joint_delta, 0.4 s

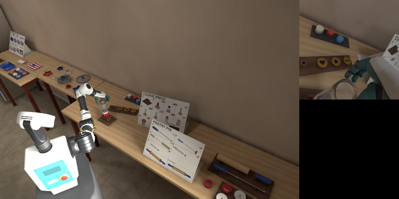R joints 57 6 56 -34 -103 69, 602 -387 223, 0 0 -100, 9 -100 0, 65, tips 12 6 124, 25 85 126, 6 87 125, -10 41 59, -22 40 53. Torso joints 441. Base. Camera -851 -271 1380, 72 -27 -64, -40 -92 -6

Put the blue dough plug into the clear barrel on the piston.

R515506515501481473494t502504501i498498500m500496500r500499506l501499505 B500500500
